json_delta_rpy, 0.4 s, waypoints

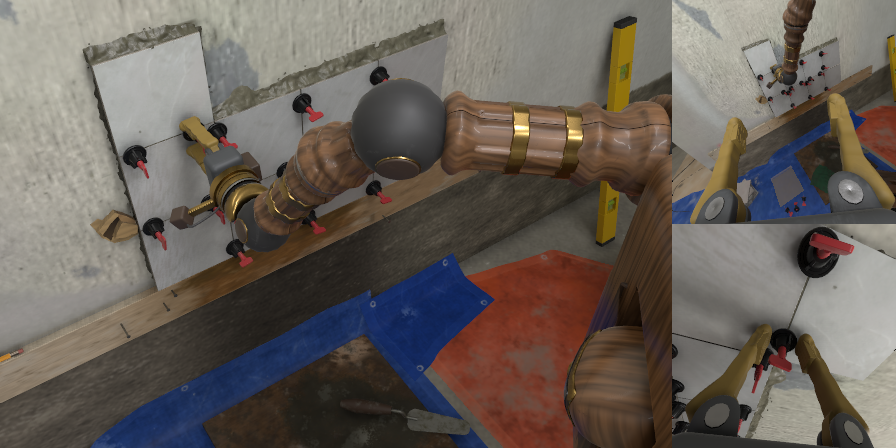R 674 -405 722, 70 -71 0, 5 4 100, 32. L 378 101 795, 40 -92 -7, -92 -39 -7, 100. Camera 303 345 1373, 15 -68 -72, -98 -20 0

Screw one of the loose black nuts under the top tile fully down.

{"right": {"position": {"x": 2.5, "y": 1.3, "z": -4.1}, "rotation": {"roll": -23.3, "pitch": 21.8, "yaw": -4.5}}, "left": {"position": {"x": 0.0, "y": 0.0, "z": -0.1}}}
